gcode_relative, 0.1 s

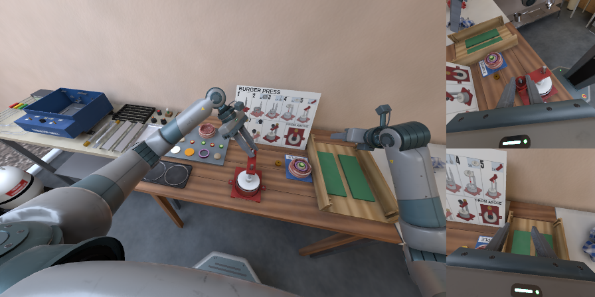R 692 -396 192, 71 0 -71, -1 -100 0, 60. L 554 -26 175, -25 -65 -72, -94 35 1, 27. Base. Camera 132 14 666, 64 13 -76, 20 -98 0

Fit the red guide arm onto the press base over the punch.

T2 G91 G1 X0.0 Y0.0 Z0.0 A0.0 B0.0 C0.0 S0.0
